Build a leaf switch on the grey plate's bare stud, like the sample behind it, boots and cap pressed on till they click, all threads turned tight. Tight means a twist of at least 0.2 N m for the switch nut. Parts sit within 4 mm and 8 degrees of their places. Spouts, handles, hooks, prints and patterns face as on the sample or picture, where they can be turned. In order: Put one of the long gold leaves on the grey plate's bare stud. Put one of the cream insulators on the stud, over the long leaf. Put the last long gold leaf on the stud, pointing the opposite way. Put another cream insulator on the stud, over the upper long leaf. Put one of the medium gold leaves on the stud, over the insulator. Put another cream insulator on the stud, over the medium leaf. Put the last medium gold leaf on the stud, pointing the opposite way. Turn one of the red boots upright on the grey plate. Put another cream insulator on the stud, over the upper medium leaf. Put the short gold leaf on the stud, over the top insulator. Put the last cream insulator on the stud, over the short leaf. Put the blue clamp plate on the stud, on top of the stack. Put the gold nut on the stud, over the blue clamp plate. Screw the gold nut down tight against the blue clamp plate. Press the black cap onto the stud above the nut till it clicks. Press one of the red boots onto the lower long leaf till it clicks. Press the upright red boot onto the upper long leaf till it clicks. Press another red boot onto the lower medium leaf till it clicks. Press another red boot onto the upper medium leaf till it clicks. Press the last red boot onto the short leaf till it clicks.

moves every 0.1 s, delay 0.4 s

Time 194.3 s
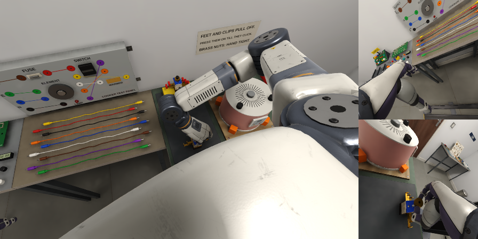C561 R516663321500600500597500476009t517530606i518563608m506545563r490543556l478541551e558580346 L381649236500600500556500417096t515512623i521394624m504394625r487393622l472396602e381546154 E466560

R500505500
R500505500
R500505500
R500505500
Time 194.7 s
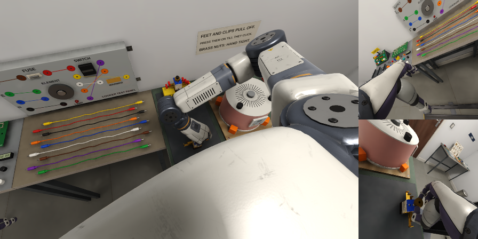C561 R516665321501600500597499476009t517530606i518563608m506545563r490543556l478541551e558581346 L381649236500600500556500417096t515512623i521394624m504394625r487393622l472396602e381546154 E466560

R500505500
R500505500
R500505500
R500504500
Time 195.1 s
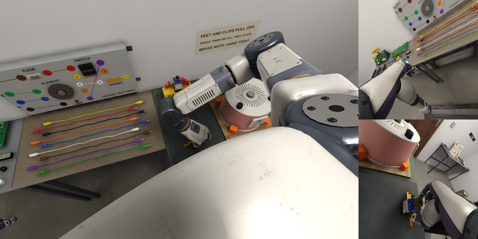C561 R516668321501600500597499476009t517530606i518563608m506545563r490543556l478541551e557582345 L381649236500600500556500417096t515512623i521394624m504394625r487393622l472396602e381546154 E466560

R500499500
R500499500
hold
hold
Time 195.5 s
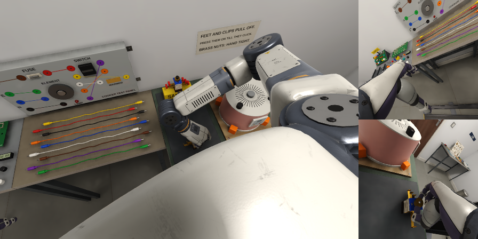C561 R516669322501600501597499476009t517530606i518563607m506545563r490543556l478541551e557583345 L381649236500600500556500417096t515512623i521394624m504394625r487393622l472396602e381546154 E466560

hold
hold
R499500500500513500500
R499500500500528500500
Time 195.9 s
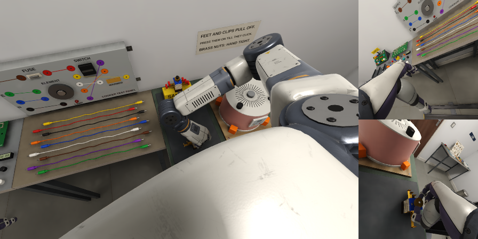C561 R516669321501600500597499476009t517530606i518563607m506545563r490543556l478541551e557583345 L381649236500600500556500417096t515512623i521394624m504394625r487393622l472396602e381546154 E466560

R499500500500543501500
R499500501500553501500
R499501501500558501500
R499501501500559500500e538491489
R500500501500559500500
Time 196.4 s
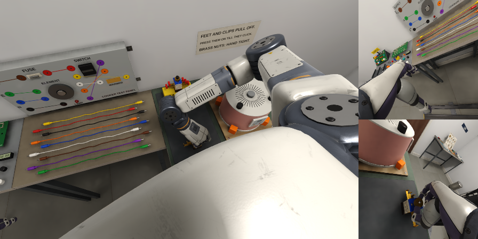C561 R516669321501600500587499450009t517530606i518563607m506545563r490543556l478541551e562583344 L381649235500600500556500417096t515512623i521394624m504394625r487393622l472396602e381546154 E466560

R500500501500559501500
R501500501500559501500
R501500500501559501500
R501500500501557501500e535478481
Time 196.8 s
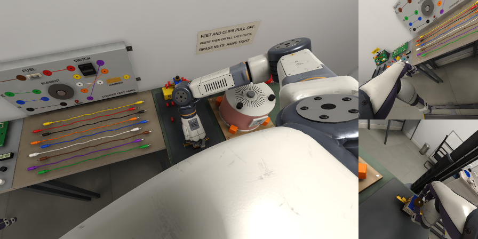C561 R515669322501600500518500402009t517530606i518563607m506545563r490543556l478541551e578580339 L381649235500600500556500417096t515512623i521394624m504394625r487393622l472396602e380546154 E466560

R501500500501555501500
R501501500500543501500
R501500499500530501500
R501500499500523501500
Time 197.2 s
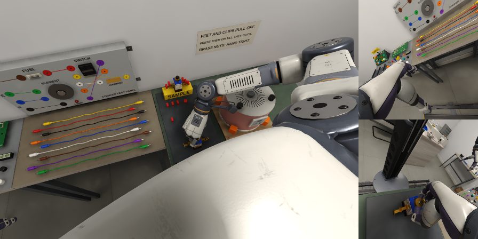C561 R515669323501600500436500423009t517530606i518563607m506545563r490543556l478541551e595573331 L381649236500600500556500417096t515512623i521394624m504394625r487393622l472396602e380546154 E466560

R500501499500521500500
R500500498500521500500e509504489
R500500498500521500500
R500500498500522500500
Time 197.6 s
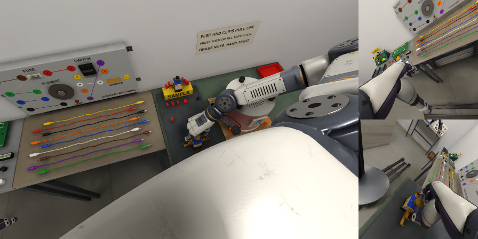C561 R516669323500600500404500471009t517530606i518563607m506545563r490543556l478541551e601569327 L381649236500600500556500417096t515512623i521394624m504394625r487393622l472396602e380546154 E466560

R500500499500522500500
R500500499500522500500
R500500499500522500500
R500501498500525500500
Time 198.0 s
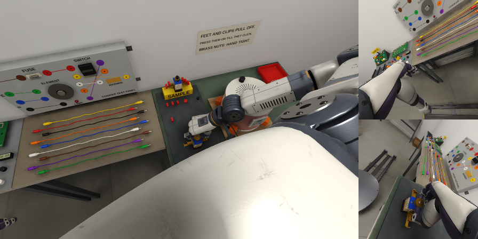C561 R516669323500600500400500501009t516530606i518563607m506545563r490543556l478541551e605570321 L381649235500600500556500417096t515512623i521394624m504394625r487393622l472396602e380546154 E466560

R500501498500537499500
R500500498501550499500e504542463
R500500498501557500500
R500500498501559500500
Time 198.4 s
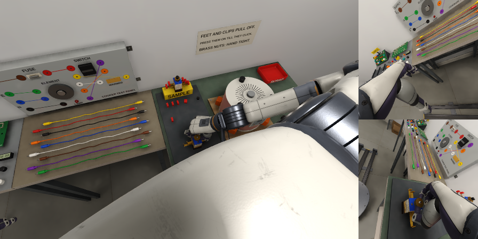C561 R516669323499600500406499533009t516530606i518563607m506545563r490543556l478541551e608575315 L381649235500600500556500417096t515512623i521394624m504394625r487393622l472396602e381546154 E466560

R499500498500560499500e471570447
R499500498500561499500
R499500498500560499500
R499500498499559499500e438554458
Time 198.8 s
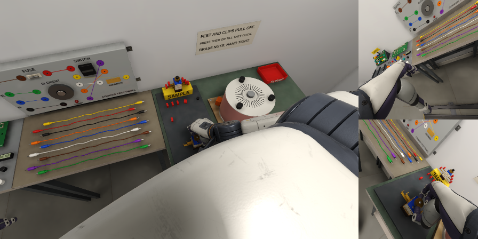C561 R516669323499600500451499587009t516530606i518563608m506545563r490543556l478541551e607596298 L381649236500600500556500417096t515512623i521394624m504394625r487393622l472396602e380546154 E466560

R498500498499550499500
R498500499499538499500e448529469
R498500498499522500500
R499500498499509499500
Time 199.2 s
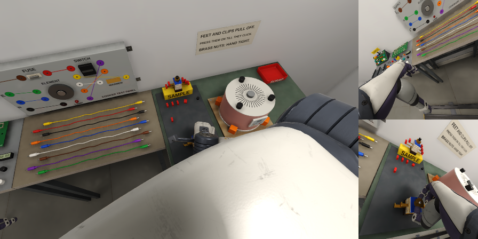C561 R517669322499600501537499593009t516530606i518563608m506545563r490543556l478541551e586621277 L381649236500600500556500417096t515512623i521394624m504394625r487393622l472396602e380546154 E466560

hold
Rt504514493
Rt503512495i502488495
Rt501505498i501495498
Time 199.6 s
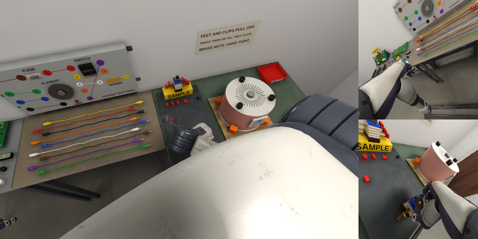C561 R517669322499600502575499566009t516530606i518563608m506545563r490543556l478541551e573629268 L381649236500600500556500417096t515512623i521394624m504394625r487393622l472396602e381546154 E466560

Rt499499500i500501500
Rt499497501i500502500
Rt499495501i499504500
Rt500493501i500505499m500499505r500499502l501498502
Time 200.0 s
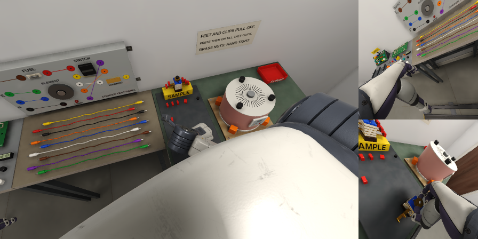C561 R517669322500600501575499566009t517530606i518563608m506545563r490543556l478541551e572629268 L381649236500600500556500417096t515512623i521394624m504394625r487393622l472396602e380546154 E466560

Rt500497499i499504499m500498507r500498506l501498505
Ri500502500m500498508r500499504l501498505
R500500500500499500500i500499500m500500506r500497504e500500497
R500501501500489501500i500499500r500498504l500500502e507497490
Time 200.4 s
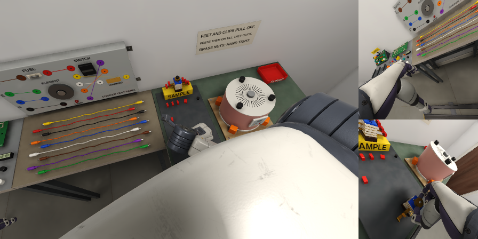C561 R516669321500600501575499566015t516526607i517568608m506545563r490543556l478541551e572629268 L381649235500600500556500417096t515512623i521394624m504394625r487393622l472396602e381546154 E466560

R500500501500476501500m500500502l500500502
R501500501500462500500
R501500501500451500500m500500501r500500502l501500502
R501500501500446501500r500501502
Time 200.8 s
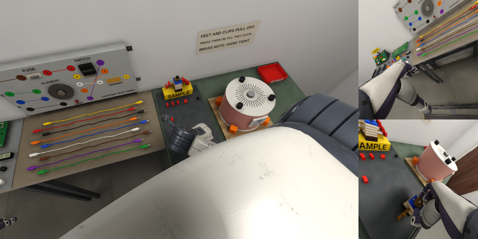C561 R516669321500600501573500568018t516524606i517570608m506543572r490540562l479539556e573629267 L381649235500600500556500417096t515512623i521394624m504394625r487393622l472396602e381546154 E466560

R500500501499445501500e557445548
R499500501499445501500l500500501
R499500501500445501500e534435560
R499500500500445501500
